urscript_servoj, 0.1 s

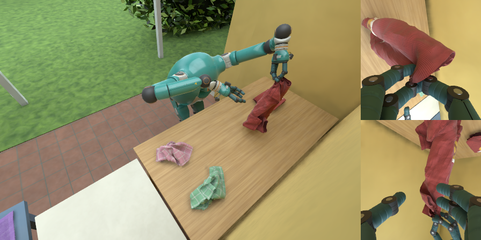R joints 140 99 -76 134 83 -37 -57, 499 -98 1129, 67 65 -35, -73 67 -16, 45, tips 0 -31 145, 12 31 147, -12 31 147. L joints 151 58 -65 77 -80 96 40, 569 72 1220, 49 -28 -82, 79 -25 56, 0, tips 0 -2 142, 12 -14 146, -12 6 141. Torso joints 337. Base. Camera 853 -808 1763, -51 40 -76, 60 80 2
servoj([2.4380, 1.7226, -1.3257, 2.3411, 1.4529, -0.6442, -0.9936]) # right
rq_move(163) # right
set_thumb([0.000, -0.031, 0.145]) # right
set_index([0.012, 0.031, 0.147]) # right
set_middle([-0.012, 0.031, 0.147]) # right
servoj([2.6379, 1.0098, -1.1336, 1.3499, -1.3953, 1.6671, 0.6982]) # left
rq_move(255) # left
set_thumb([0.000, -0.002, 0.142]) # left
set_index([0.012, -0.014, 0.146]) # left
set_middle([-0.012, 0.006, 0.141]) # left
set_torso([0.337])
set_base([0.000, 0.000, 0.0000])

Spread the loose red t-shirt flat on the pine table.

servoj([2.3907, 1.7002, -1.3311, 2.3082, 1.3798, -0.5155, -1.0465]) # right
rq_move(164) # right
set_thumb([0.000, -0.032, 0.145]) # right
set_index([0.012, 0.031, 0.146]) # right
set_middle([-0.012, 0.031, 0.146]) # right
servoj([2.6360, 1.0007, -1.1372, 1.3277, -1.3942, 1.6589, 0.7842]) # left
set_thumb([0.000, -0.025, 0.125]) # left
set_index([0.012, 0.011, 0.134]) # left
set_middle([-0.012, 0.018, 0.133]) # left
